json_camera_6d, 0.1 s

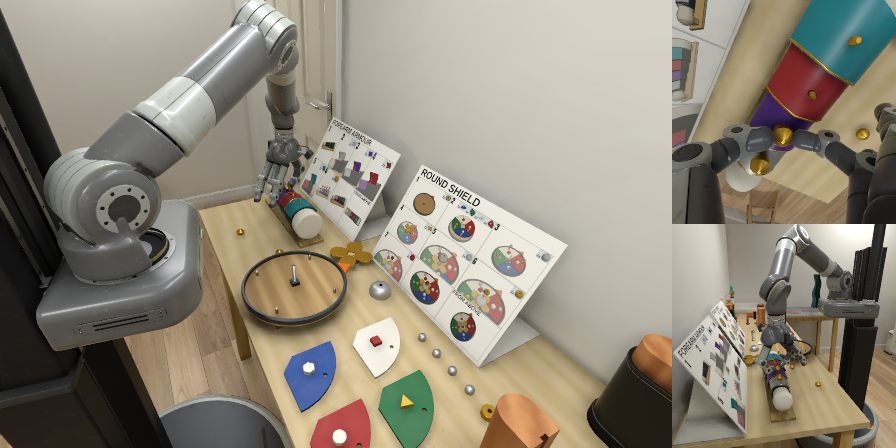R -161 -115 1210, -2 86 51, -55 42 -73, 17, tips 0 -22 157, 30 106 171, 0 18 159, -30 107 170. Base. Camera 657, 0 -85 -53
{"arm": {"position": [-0.161, -0.115, 1.210], "rotation": [0.836, 0.296, -0.463, -0.549, 0.416, -0.725], "gripper": 0.017, "thumb": [0.000, -0.022, 0.157], "index": [0.030, 0.106, 0.171], "middle": [0.000, 0.018, 0.159], "ring": [-0.030, 0.107, 0.170]}, "base": [0.000, 0.000, 0.000]}

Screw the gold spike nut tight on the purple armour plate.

{"arm": {"position": [-0.162, -0.112, 1.212], "rotation": [0.777, 0.339, -0.531, -0.629, 0.384, -0.676], "gripper": 0.003, "thumb": [0.000, -0.009, 0.151], "index": [0.030, 0.099, 0.175], "middle": [0.000, -0.003, 0.148], "ring": [-0.030, 0.099, 0.175]}, "base": [0.000, 0.000, 0.000]}
